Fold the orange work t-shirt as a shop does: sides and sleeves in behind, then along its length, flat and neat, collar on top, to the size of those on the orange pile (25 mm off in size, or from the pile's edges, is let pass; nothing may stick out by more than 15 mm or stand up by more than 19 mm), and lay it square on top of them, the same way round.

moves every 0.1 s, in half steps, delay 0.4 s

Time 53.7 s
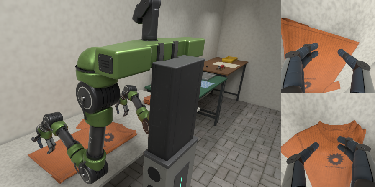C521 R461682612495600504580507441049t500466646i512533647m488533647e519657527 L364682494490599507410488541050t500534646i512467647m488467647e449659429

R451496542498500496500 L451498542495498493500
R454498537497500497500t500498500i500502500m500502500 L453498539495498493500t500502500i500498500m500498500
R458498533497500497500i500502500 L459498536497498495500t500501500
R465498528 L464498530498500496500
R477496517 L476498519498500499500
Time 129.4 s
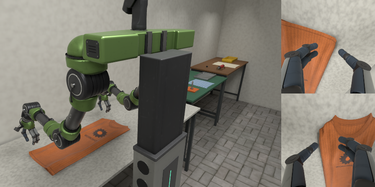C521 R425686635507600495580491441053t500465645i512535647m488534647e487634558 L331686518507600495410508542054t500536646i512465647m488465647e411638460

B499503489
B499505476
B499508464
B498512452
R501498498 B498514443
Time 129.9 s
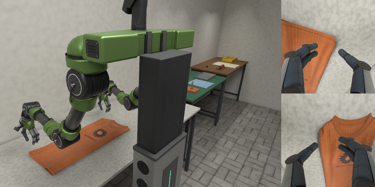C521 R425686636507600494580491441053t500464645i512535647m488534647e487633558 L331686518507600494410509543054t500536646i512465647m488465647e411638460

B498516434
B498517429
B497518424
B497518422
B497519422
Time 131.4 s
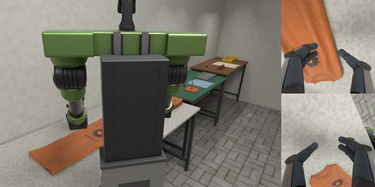C521 R532686630502600491528491404053t500464645i512535647m488534647e534633531 L386686593502600491454509588054t500536646i512465647m488465647e414638499

hold
hold
R485498487500492500500 L497500495502492501500
R470498479502484501500 L495502493502484501500
R457498471502478501500 L495504490502478501500
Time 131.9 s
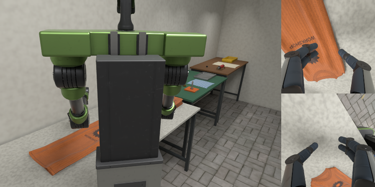C521 R538686627502600491524491403053t500464645i512535647m488534647e537633528 L391686597502600491458509590054t500536646i512465647m488465647e415638501

R451498468502474501500t500499500m500501500 L495504490502476501500t500501500i500499500m500499500
R448498465502472501500 L494504489502472501500
R446498464502470501500 L492504488502470501500
R442498463503470503500 L493504486503470503500
R440500459502468501500t500499500i500501500m500501500 L493504486503468503500m500499500
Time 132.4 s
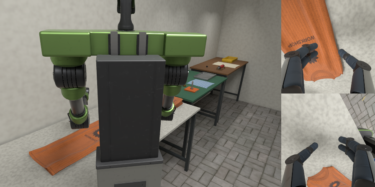C521 R535686625502600492531492405053t500464645i512535647m488534647e536635526 L391687596502600492452508587054t500536646i512465647m488465647e415638501

R439500458500466503500 L492506488503468503500
R436500455500464503500 L492506488503466503500t500501500i500499500
R434500457502464504500i500501500m500501500 L492506488503464503500
R431500454502464504500 L493506486503462503500
R430500453503462503500 L492506485503462503500
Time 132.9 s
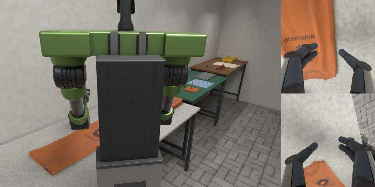C521 R522686617503600494553493415055t500463645i512535647m488535647e532640518 L389688594502600494432506573055t500537646i512465647m488464647e416639499

R430500450503460503500t500499500i500501500m500501500 L492508485503462503500i500499500m500499500
R428500448503460503500 L492508485503460503500
R428500448500460503500 L491508487503460503500t500501500i500499500
R427500447500458503500 L491506487503460503500m500499500
R425502446500458503500t500499500i500501500m500501500 L491506487503460503500
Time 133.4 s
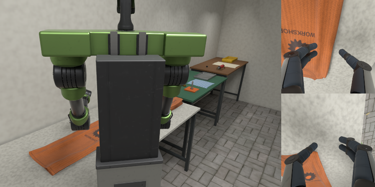C521 R509686608502600496571495430056t500463645i512536647m488536647e529642513 L387690592502600497417503555056t500537646i512464647m488464647e417639499

R426502444502458504500 L492508485502458501500
R425502443502458504500 L490508484502458501500t500501500i500499500m500499500
R425502443502458504500 L490506484502458501500
R426500444503456503500t500499500i500501500m500501500 L489506485502458501500m500499500
R425502443502458501500 L489508485500458500500i500499500
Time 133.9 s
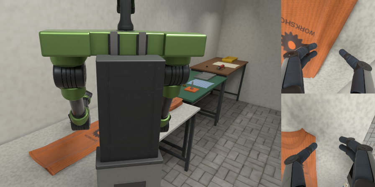C521 R494687598502600498589497455057t500462645i512537647m488537647e526645507 L385692589501600499404501529058t500538645i512463647m488463647e417639499

R426502442502458501500 L489508485500458500500
R425504440499460502500 L490508484500460500500
R425504440499460502500t500499500i500501500m500501500 L490506484500460500500t500501500i500499500m500499500
R425504440499460502500 L490506484500460500500
R425506440499460502500 L492508485500460500500
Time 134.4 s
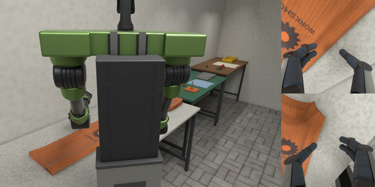C521 R478687586501600500599499484059t500461645i512537647m488537647e523646503 L383693587500600501400500498059t500539645i512463647m488462647e416638501

R428506440500460500500 L492508485498460499500
R428508440500460500500t500499500i500501500m500501500 L492508488498460499500t500501500i500499500m500499500
R429510441500462500500 L492508488500460500500
R431510443499462502500i500501500m500501500 L494508489500462500500
R435512444499464502500i500501500 L495510488500466500500
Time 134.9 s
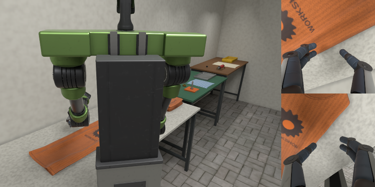C521 R461689574500600500599500514060t500460645i512538647m488538647e519646501 L381695584500600501405500469061t500539645i512462647m488462647e415636503

R438512446499464502500 L495508490500470500500t500501500i500499500m500499500
R441512449500466500500 L495510490500476500500
R444512452500466500500t500499500i500501500m500501500 L497510492500478500500
R448514453499468502500 L497510492501482498500
R451514455499468502500 L497510492501482498500t500501500i500499500m500499500
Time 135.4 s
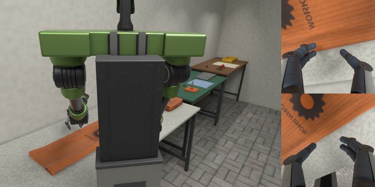C521 R446691562500600500591499541062t500460645i512539647m488539647e513645500 L379698581500600501417501444062t500540645i512461646m488461647e413634507

R454518458500470500500 L497510492501484498500
R457522461503472500500t500499500i500501500m500501500 L498510493501484498500i500499500m500499500
R462528464503476500500 L500510494500484500500m500499500
R465534467503478500500m500501500 L500510494500486500500
R471538470501480498500 L500508494500486500500
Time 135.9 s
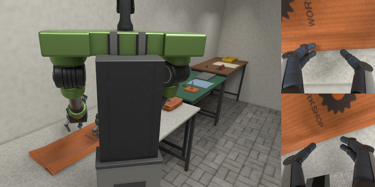C521 R434694552500600500579500562063t500459645i512540647m488539647e507644500 L378700580501600501427501431063t500541645i512461646m488461647e411633508

R474536472501480498500 L500508494501488498500
R483524483 L500504497
R491512489
hold
R503500497
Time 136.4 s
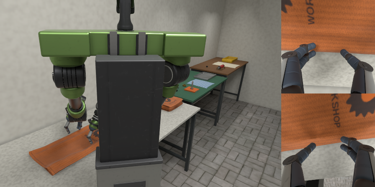C521 R425701545501600502566498575065t500458645i512540647m488540647e502642500 L377703579501600501436502423065t500541645i512460646m488460647e410632509

hold
hold
hold
R503498500
R504498501 L504498498
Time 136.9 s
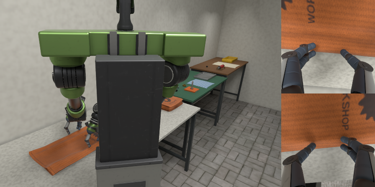C521 R423704543502600502561497579065t500458645i512540647m488540646e500641500 L377704579502600502438503421065t500541645i512460646m488460647e410631509

hold
hold
L504498498
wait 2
R501504498 L501504498
R501512498 L501510498
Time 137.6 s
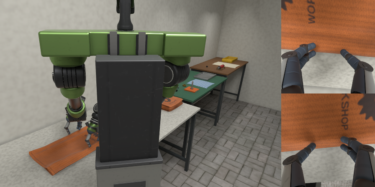C521 R423704543502600502562497579065t500458645i512540647m488540646e500641500 L377704579502600502438503421065t500541645i512460646m488460647e410631509

R501518498 L501518498
R503522500 L501520498
R503520500 L503522497499498502500
R503518500499500502500 L503518500
R501512498
hold
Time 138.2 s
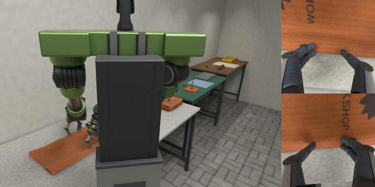C521 R423706543502600502562497579065t500458645i512540647m488540646e500641500 L377706579502600502438503421065t500541645i512460646m488460647e410631510

L503500497
hold
hold
Rm500501500
R503502497 L501500498
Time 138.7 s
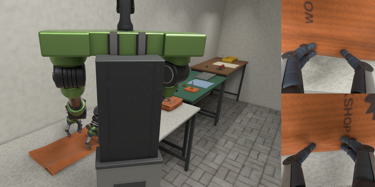C521 R423709543501600501562498579065t500458645i512540647m488540646e499641501 L377709579501600501439502421065t500542645i512460646m488460647e409630512

R503504497 L501502498
L501502498
R503504500t500499501
L503500497
L503500497
R501504498 L503502497
Ri500501500 L501502498
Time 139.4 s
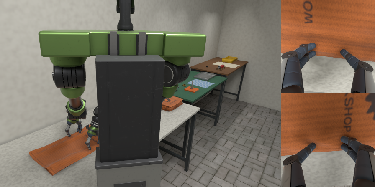C521 R423710543501600501562498579065t500459645i512540647m488541646e499641501 L377710579501600501439502421065t500542645i512460646m488460647e409629512

hold
Rt500499500 L501502498
Rm500500501
R504506498 Li500499500
hold
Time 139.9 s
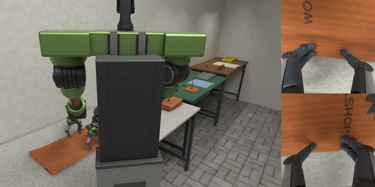C521 R423710543501600501562499579065t500458646i512540646m488541646e499640501 L377710579501600501439502421065t500542645i512460646m488460647e409629512

Lt500501500m500499500
R501504498
Rt500499500
hold
Rm500500499
Rt500500499 Lt500499500i500500501m500501500
Rt500506499i500496500m500496499 L501502498t500494500i500504500m500504500
R503506497t500511499i500491499m500492499 Lt500489499i500508499m500508499
Rt500513499i500489499m500490499 Lt500486498i500511499m500510499
L501504498t500490498
Rt500505500m500495500 Lt500495500i500506500m500506500
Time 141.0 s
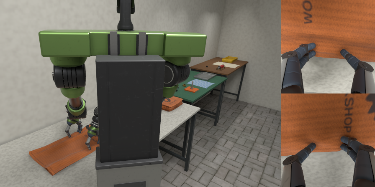C521 R423710543501600501562499579064t500459645i512540646m488540646e499640501 L377711579501600501439502421065t500541645i512460647m488460646e409629512

hold
R504506498t500501501i500497501
Rt500500501i500498501m500499501 L503502497t500500501
Rt500498501i500500501m500501501 Lt500502501i500499501m500499501
Rt500494501i500504500m500505501 Lt500506501i500495501m500495501
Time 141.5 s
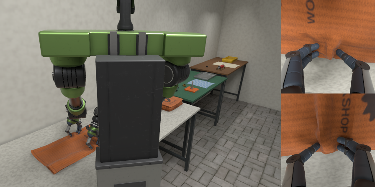C521 R423710543501600501562499579043t500471644i512531646m488530645e499640501 L377711579501600501439502421042t500529644i512470646m488470646e409629512

Rt500492501i500507500m500507500 Lt500509501i500493501m500493501
Rt500492501i500507500m500507500 Lt500509501i500493500m500493500
Rt500492501i500507500m500506500 Lt500508501i500493500m500494500
R503506497t500492501 Lt500507501i500494500m500495500
Rt500493501i500504501
Rt500498501i500502501 Lt500502500i500498500m500499500
Rt500506500i500496500m500496500 Lt500493499i500505500m500506500
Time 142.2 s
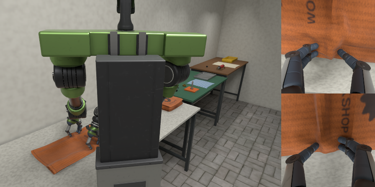C521 R423710543501600501562499579052t500466645i512535646m488536646e499640501 L378711579501600501439502421053t500535645i512465646m488465647e409629512

Rt500514498i500489499m500489499 Lt500484497i500513499m500513499
Rt500521495i500484497m500484497 Lt500476494i500519497m500519497
R503504500t500520495i500484497m500485497 L501502498t500479494i500518496m500517496
R503504500t500511498i500490499m500490499 Lt500489498i500511498m500511498
Rt500502501m500496500 L501500498t500498502i500504501m500504501
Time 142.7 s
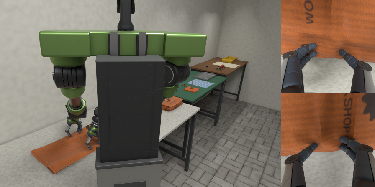C521 R423710543500600501562499579055t500464645i512536646m488537646e499640501 L378711579501600501439501421055t500536645i512464646m488464647e409629513

R503504497t500498502i500498501m500499501 L501500498t500503504m500500502
Rt500498502i500499501m500500501 L503502497i500500502
R503506497t500497502i500500501m500501501 Lt500503502
Rt500497502m500501501 Lm500499501
Ri500500501 Lt500503502i500499501
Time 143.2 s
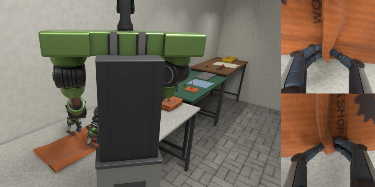C521 R423711543501600501562498579021t500483642i512521644m488521644e499640501 L378711579501600501439502421016t500515641i512481644m488482644e409629512

R503508497t500497502i500501501m500501501
Rt500494502i500503501m500503501 Lt500506502i500496501m500496501
R503506497t500490502i500506501m500506501 Lt500512502i500491502m500491501
Rt500487502i500508501m500508501 Lt500515502i500488502m500489501
Rt500487502i500508502m500508501 Lt500514501i500489501m500489500
Rt500488501i500508501m500507500 Lt500512501i500490501m500491501
Rt500489501i500507501m500505500 L500504497t500510501i500491501
Rt500491501m500504500 Lt500508501m500496500
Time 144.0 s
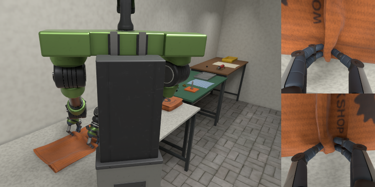C521 R423710543501600502562498579026t500480644i512523645m488523646e499640501 L378711579501600501439502421022t500519644i512480645m488479646e409629513

Rt500496501i500502500m500502500 Lt500504501i500497500m500498500
R503506497t500508499i500494499m500494499 Lt500492499i500507499m500507499
Rt500519495i500486497m500485497 L503504497t500480495i500516497m500516497
Rt500528490i500478494m500478494 Lt500470490i500524494m500524494
Rt500525491i500479494m500480494 L503502497t500474490i500522494m500522494
